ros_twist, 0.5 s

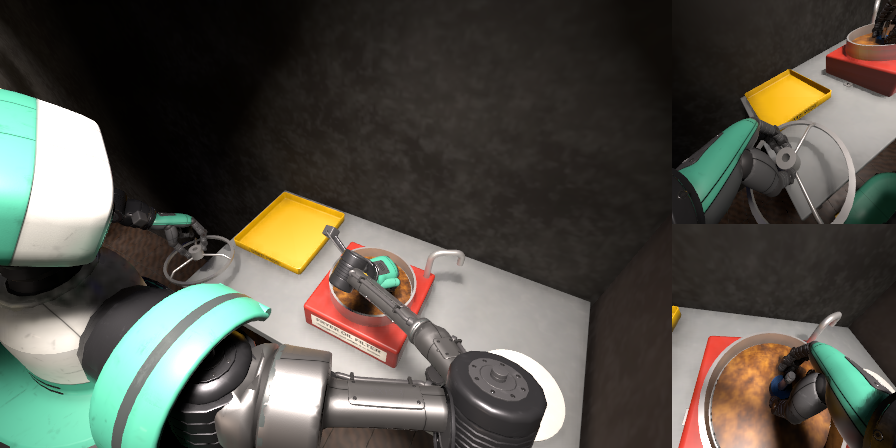R 454 -224 110, 16 23 -96, 85 -53 2, 40, tips 15 21 124, 24 76 125, 7 76 125, -10 40 65, -21 39 58. L 324 243 109, -9 -32 -94, -97 24 1, 24, tips 14 -29 124, 24 -68 125, 6 -67 125, -10 -43 56, -22 -42 51. Base. Camera -40 -416 804, 63 37 -69, 49 -87 -2

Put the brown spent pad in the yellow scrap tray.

right_twist: {linear: {x: 0.001, y: 0.001, z: 0.016}, angular: {x: 0.00, y: 0.00, z: 0.00}}
right_gripper: {position: 0.014}
right_thumb: {thumb_x: 0.000, thumb_y: 0.014, thumb_z: -0.002}
right_index: {index_x: -0.001, index_y: -0.015, index_z: -0.001}
right_middle: {middle_x: 0.001, middle_y: -0.012, middle_z: -0.001}
right_ring: {ring_x: 0.000, ring_y: 0.000, ring_z: -0.009}
right_little: {little_x: 0.001, little_y: 0.001, little_z: -0.006}
left_twist: {linear: {x: 0.000, y: 0.000, z: 0.000}, angular: {x: 0.00, y: 0.00, z: 0.00}}
left_gripper: {position: 0.009}
left_thumb: {thumb_x: 0.003, thumb_y: 0.000, thumb_z: 0.000}
left_index: {index_x: 0.000, index_y: 0.000, index_z: 0.000}
left_middle: {middle_x: 0.000, middle_y: 0.000, middle_z: 0.000}
left_ring: {ring_x: 0.000, ring_y: 0.000, ring_z: 0.000}
left_little: {little_x: 0.000, little_y: 0.000, little_z: 0.000}
cmd_vel: {linear: {x: 0.000, y: 0.000}, angular: {z: 0.000}}
